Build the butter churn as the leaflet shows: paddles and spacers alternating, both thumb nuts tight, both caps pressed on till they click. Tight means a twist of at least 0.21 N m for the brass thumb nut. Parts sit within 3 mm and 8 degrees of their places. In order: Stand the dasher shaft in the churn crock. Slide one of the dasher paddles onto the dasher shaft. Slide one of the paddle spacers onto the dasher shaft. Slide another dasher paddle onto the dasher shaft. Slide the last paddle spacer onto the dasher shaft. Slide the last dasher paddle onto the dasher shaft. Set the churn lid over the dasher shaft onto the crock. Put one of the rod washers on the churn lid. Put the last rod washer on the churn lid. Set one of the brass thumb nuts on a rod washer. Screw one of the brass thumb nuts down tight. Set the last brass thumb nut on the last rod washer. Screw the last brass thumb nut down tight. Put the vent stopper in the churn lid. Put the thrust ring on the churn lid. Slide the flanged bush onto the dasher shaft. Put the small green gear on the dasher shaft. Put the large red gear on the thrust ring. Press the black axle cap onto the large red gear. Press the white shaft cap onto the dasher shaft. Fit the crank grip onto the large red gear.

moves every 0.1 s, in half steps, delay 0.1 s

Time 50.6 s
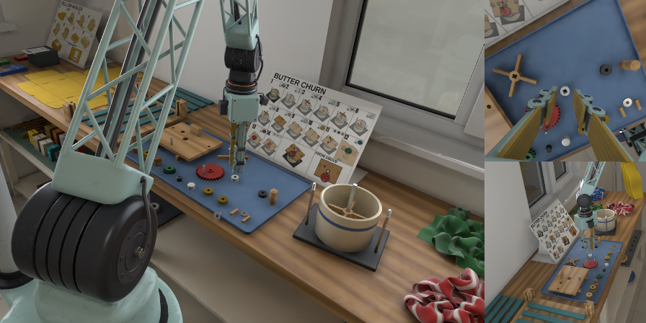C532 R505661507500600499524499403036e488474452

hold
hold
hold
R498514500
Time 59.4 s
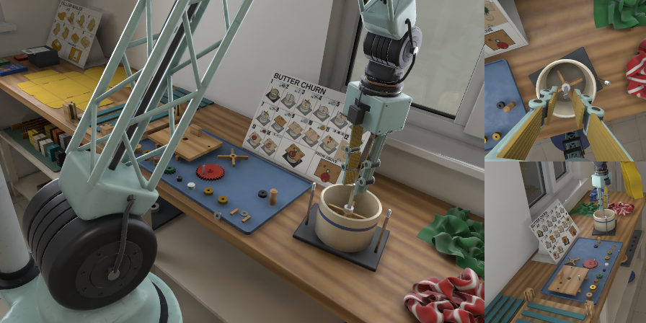C532 R579627449500600500542500409034e516453399

R443470570498492502500
R432502583498490500500
R430514583500490502500
R432524583502490502500
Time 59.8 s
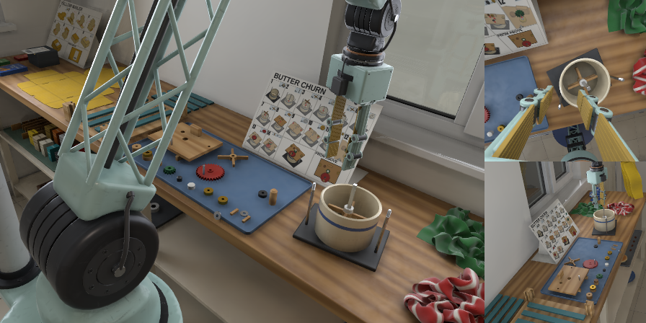C532 R566621464501600499548498412055e508453406

R434530583502488502500
R432534581502488502500
R432536581504488504500
R432536579504488504500
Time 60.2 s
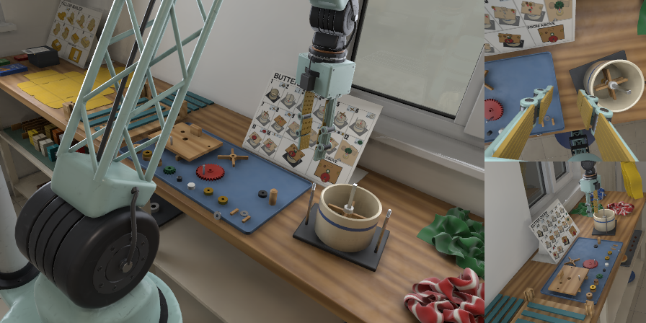C532 R552628482501600498555498416055e504457419

R432536579504486504500
R432536581504486502500
R432536581504488502500
R432534581504488502500
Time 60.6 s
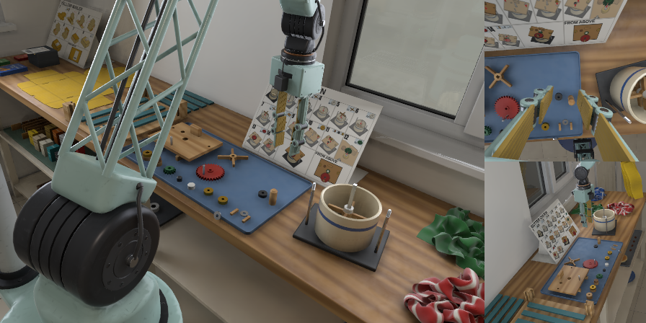C532 R537635498501600498563498422055e498463432

R434536581502488504500
R434536581504488504500
R434536581504488502500
R432536581504488502500
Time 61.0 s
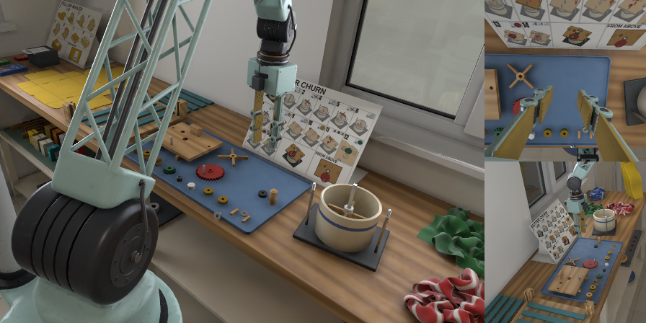C532 R523642516501600498569498428055e492471446

R432538581504490502500
R437542575504492502500
R443546568504492502500
R457550553504494502500
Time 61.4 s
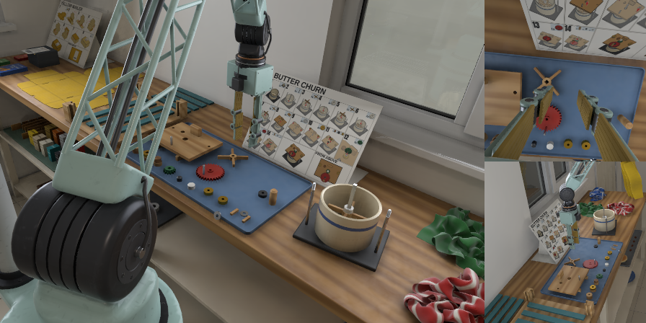C532 R508650532501600498574498433055e485480459

R472552537504496502500
R484542520
R493532507
hold
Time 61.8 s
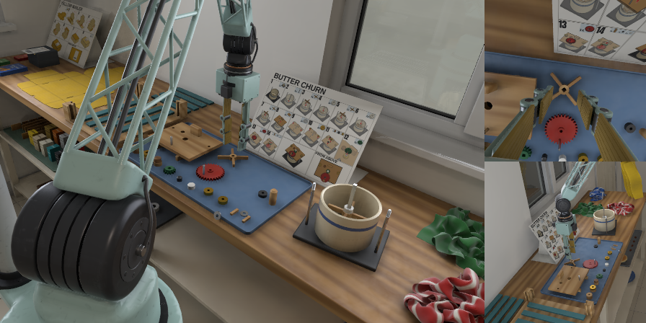C532 R503660539501600498576498435055e484486466

R502504500
hold
R500502500
hold
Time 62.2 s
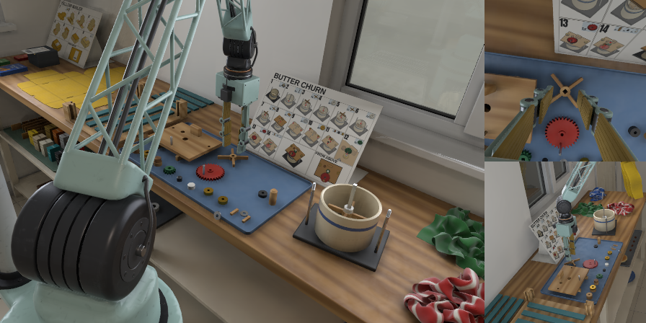C532 R503661539500600500576500435055e484486465

hold
R500514500
R500528500
R500534500
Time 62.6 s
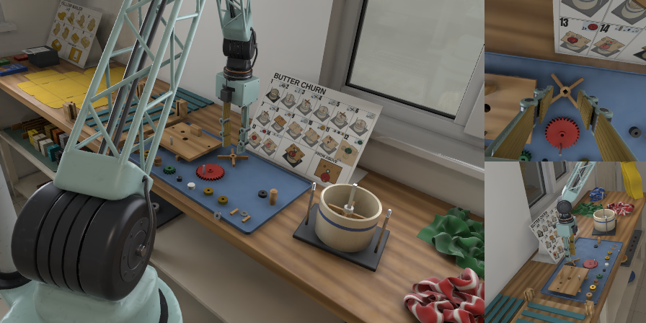C532 R503663539500600500576500435054e484488467

R500526500
R500518500
R500516500
R500514500
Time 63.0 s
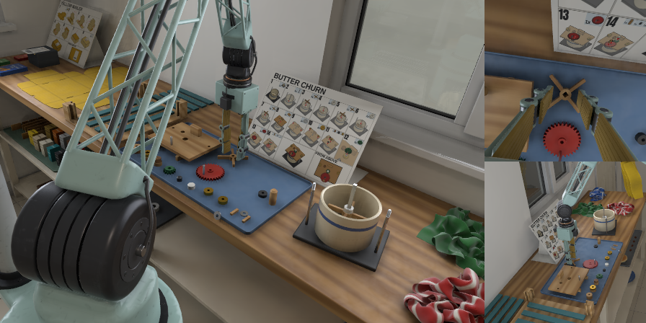C532 R503669539500600500576500435055e485491469

R500512500
hold
hold
R500498500500500500460
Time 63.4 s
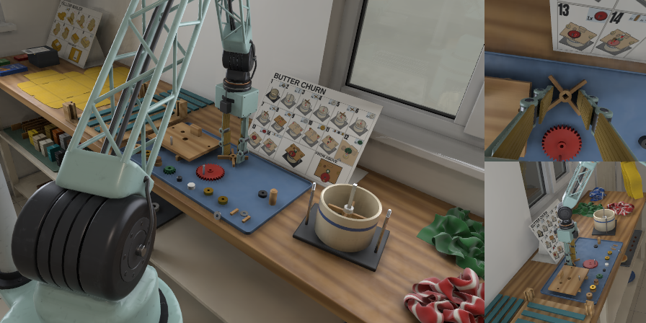C532 R503671539500600500576500435055e485492470

R500500500500500500460
R500500500500500500460
R500500500500500500460
R500500500500500500490
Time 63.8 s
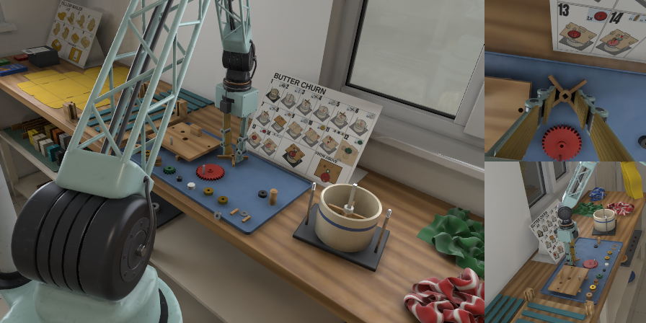C532 R503671539500600500576500435042e485492470

R500500500500500500490
R500500500500500500490
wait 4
R502480500
R504456496
R516434480500504502500
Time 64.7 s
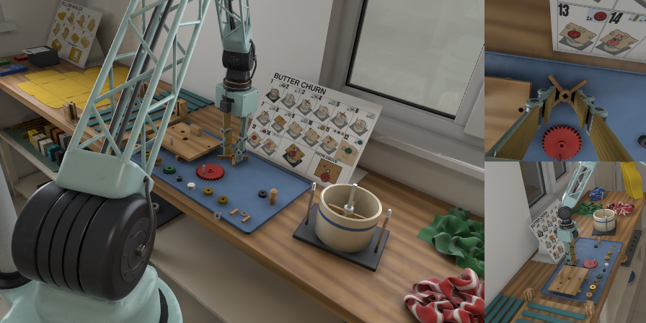C532 R503668539500600500576500435041e485489468

R532428463500510502500
R550434443498512502500
R557446432498512500500
R563458427496514500500
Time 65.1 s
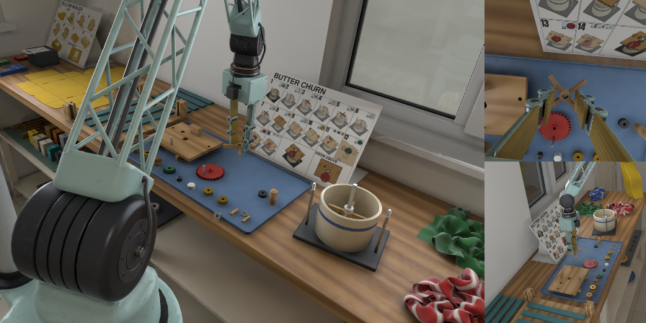C532 R511654530500600502571501430041e489477454

R565458425496516498500
R567460425496516498500
R565462423496516498500
R565462425496516500500
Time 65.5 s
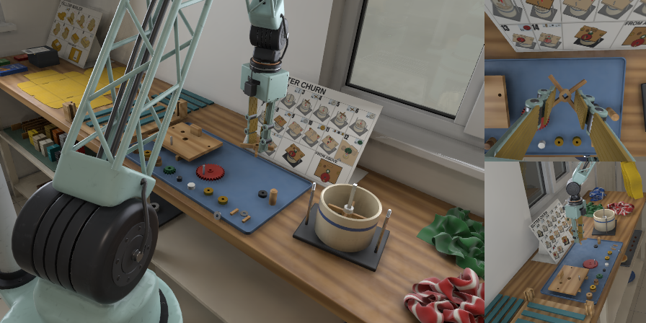C532 R525645514500600502563502422041e496468441

R565460425496516500500
R567460423496516498500
R567462423496518498500
R565462425496518498500
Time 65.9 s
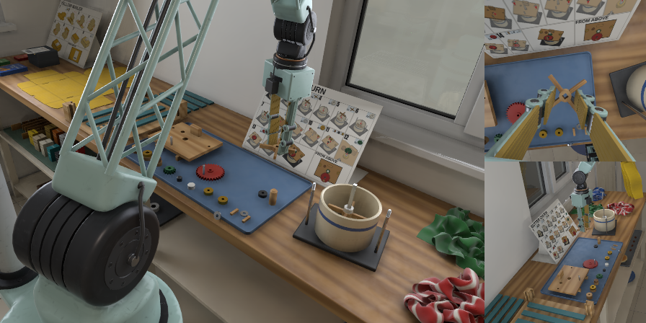C532 R539636498499600502553502415041e502461427

R565462425496516498500
R565460425496516498500
R567460423496516498500
R565462423496516498500
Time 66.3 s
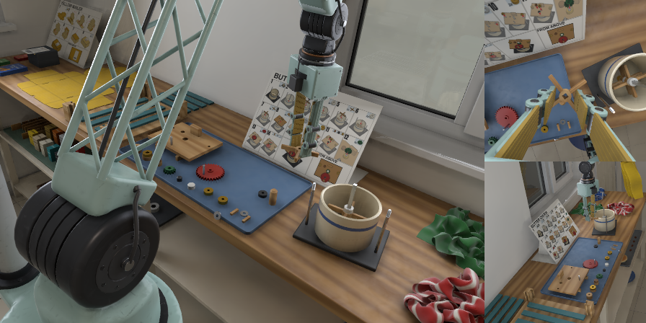C532 R553627482499600502542502409041e506455414

R565462425496516498500
R565460425496514498500
R567462425496514498500
R563464425496512498500
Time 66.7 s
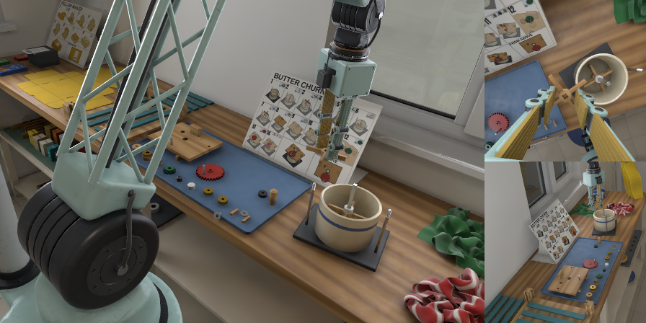C532 R567619466499600502532502405041e509451402

R561470429496510498500
R552484440496508498500
R544498453
R527512471
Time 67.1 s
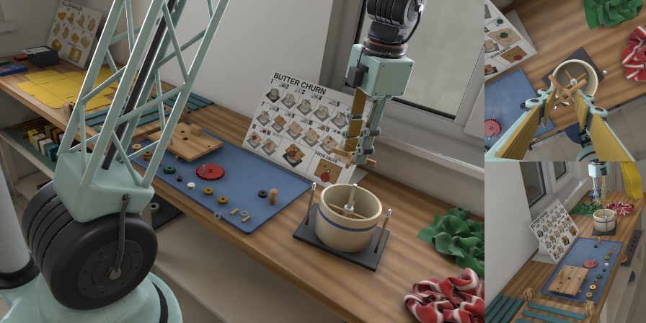C532 R579613452499600502525502403041e512450394

R513518485
R506514495
hold
hold
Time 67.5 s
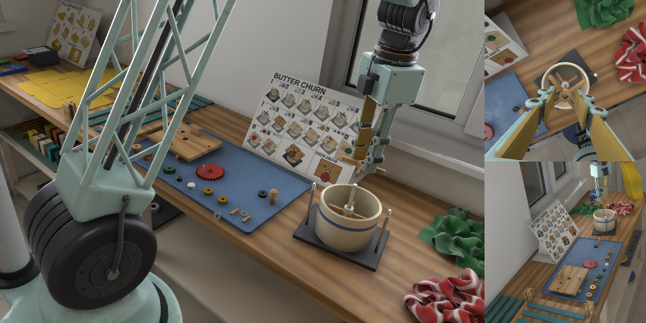C532 R582616449500600500525500403041e514451395

hold
hold
R492518499
R486536497
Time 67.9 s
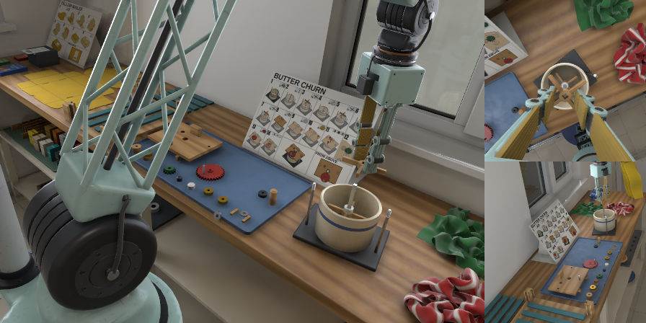C532 R581617448500600500525500403041e515451395

R488546499
R494544499
R498534500500502500500
R498524498
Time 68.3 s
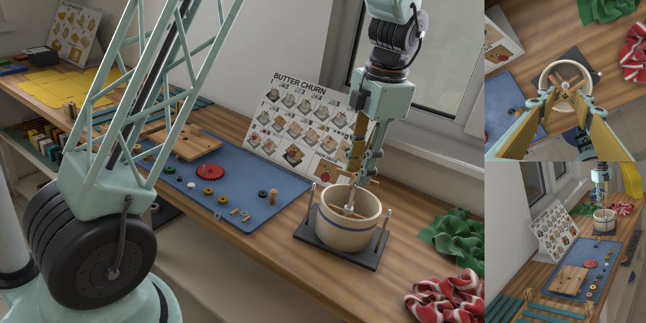C532 R580626448499600500524500403041e518454399

R498516498
R500514500
R500508500
hold
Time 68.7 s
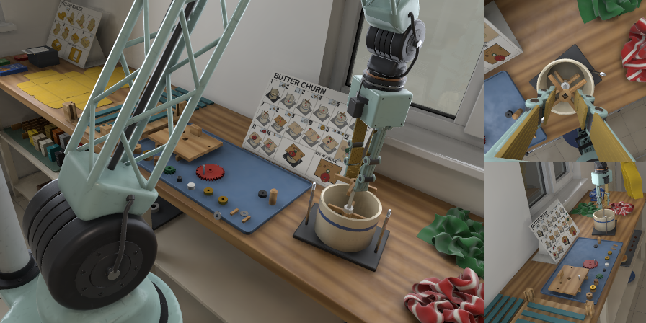C532 R579629448500600500524500403041e520455400

R500500500
hold
R500504502
R500518500
R502538500
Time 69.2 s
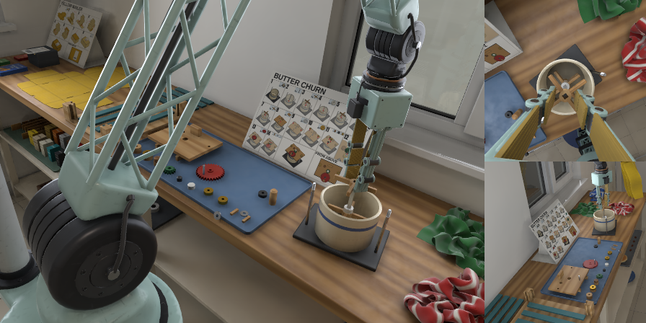C532 R579630448500600500524500403041e521456401

R502554500
R500558500
R500550500
R498540500
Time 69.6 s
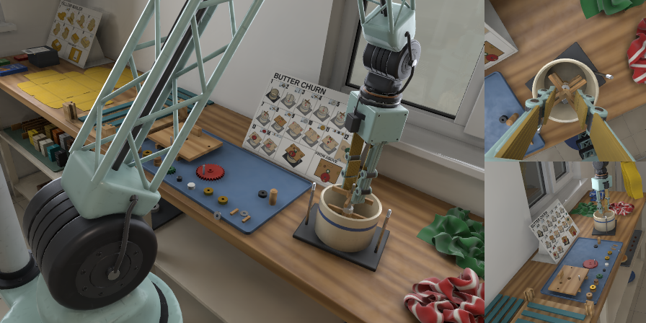C532 R580641448499600499524500403041e527462406

R498526500
R500516500
hold
hold
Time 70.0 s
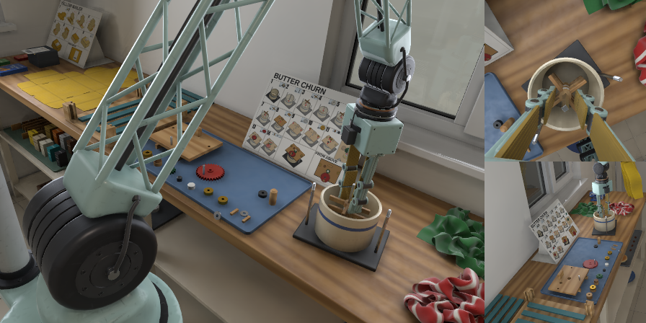C532 R580647448500600500524500403041e529463408

hold
R500500500500500500511
hold
hold
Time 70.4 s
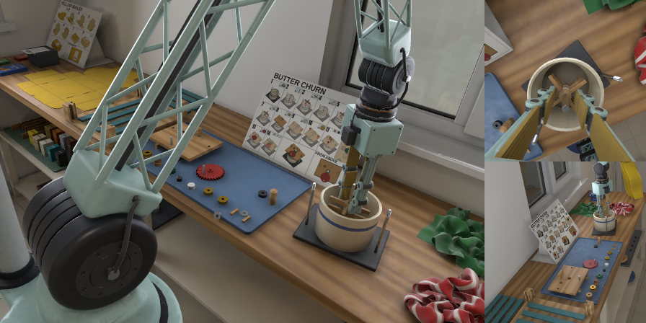C532 R580647448500600500524500403041e529463408

hold
hold
hold
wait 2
R500478500
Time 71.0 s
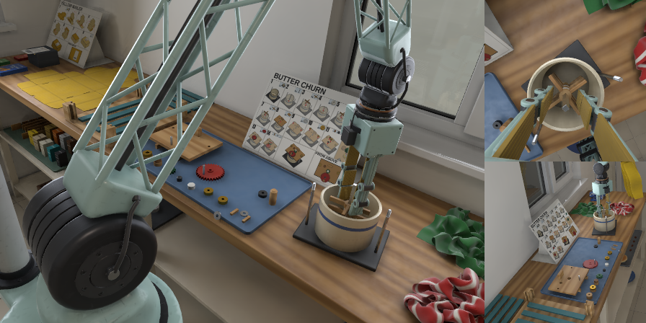C532 R580647448500600500524500403053e529463408

R500452500
R498422498
R498406504
R484406518498502500500
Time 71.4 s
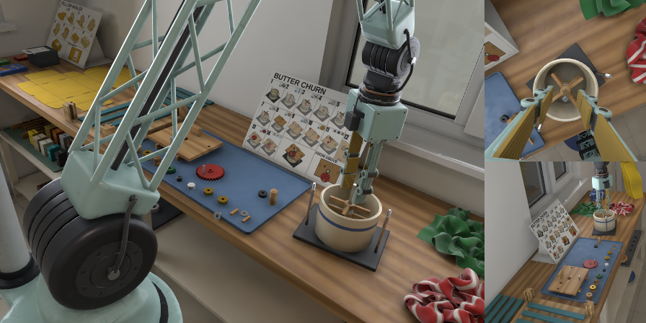C532 R579632448500600500524500403053e521456401

R467420535498506500485
R448454560498512502500
R431486573498514502500
R424510582500516502500
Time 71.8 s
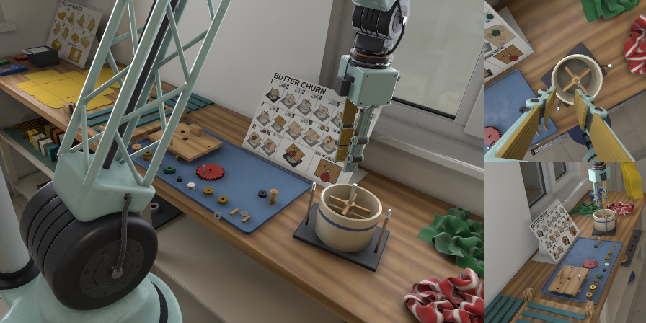C532 R569620460501600499517499401038e509452402

R424516582500516502500
R426516580502516502500
R426518582502518504500
R424518580502520504500
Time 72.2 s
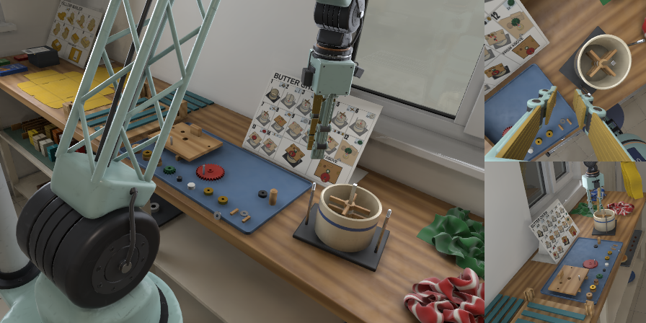C532 R553624477501600498504498400038e503454413

R426520580504520504500
R424522580504520502500
R424520580504520502500
R424520582504520504500
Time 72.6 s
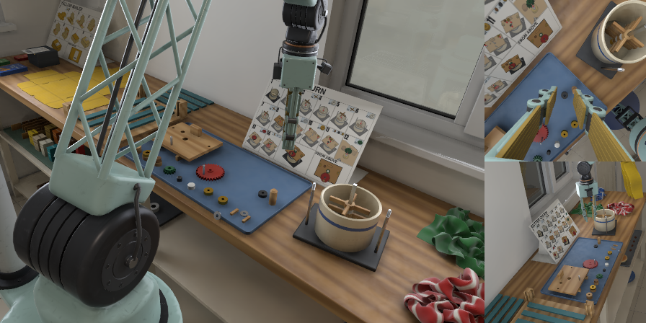C532 R536628494501600498488498401038e496457424

R426520580504520504500
R426520580504522504500
R424520582504522502500
R426520582502520502500
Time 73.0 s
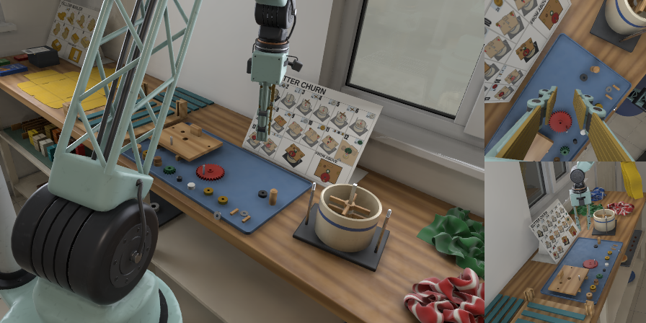C532 R522631509501600498474499403038e491461433

R426520580502520504500
R426522580504520504500
R426520580504520502500
R424518580504520502500
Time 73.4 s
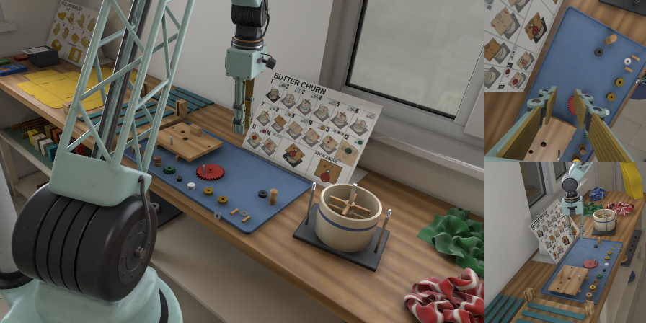C532 R506635526501600498460498408038e484467445

R426520580504520502500
R426522582504518502500
R426522580504518502500
R426522582504516502500
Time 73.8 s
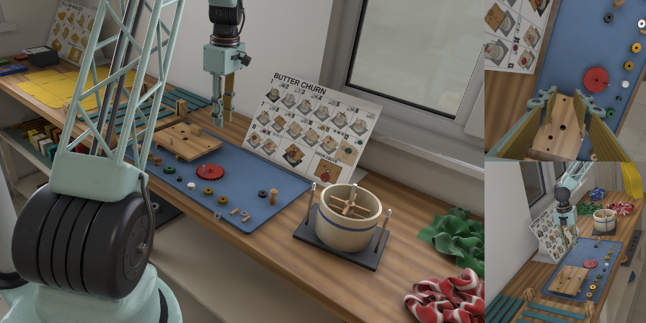C532 R488640545501600498445499416038e473477459

R426520580504516502500
R429526576504514502500
R435534571504512502500
R449542555504508502500
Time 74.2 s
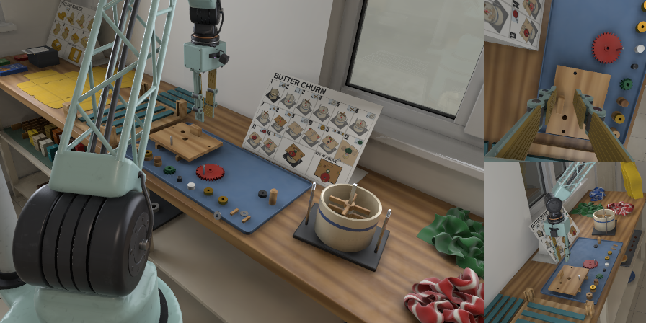C532 R473645561501600498437499423038e464488470

R464546540504506502500
R482538522
R493530509
R500516502
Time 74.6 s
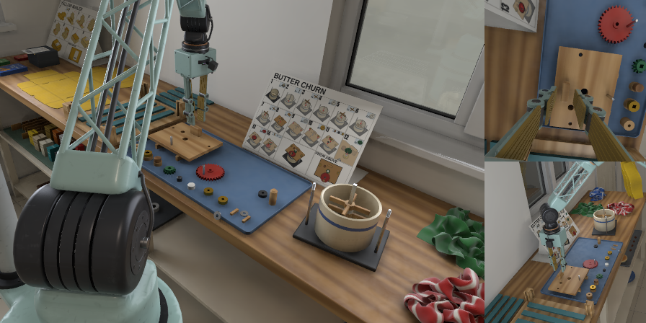C532 R467653567501600499435500424038e462495476

hold
hold
hold
hold
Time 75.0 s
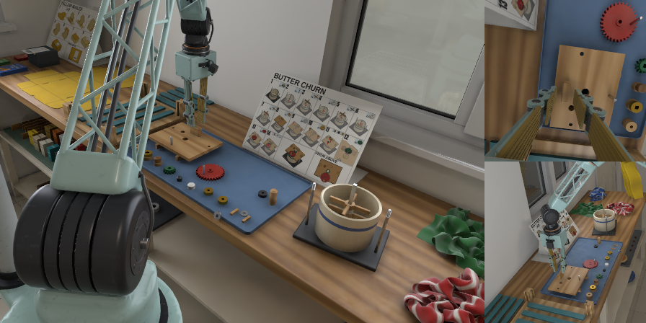C532 R467654567500600500435500424038e462494476

R500516498
R500530498500500502500
R500534500
R500526500
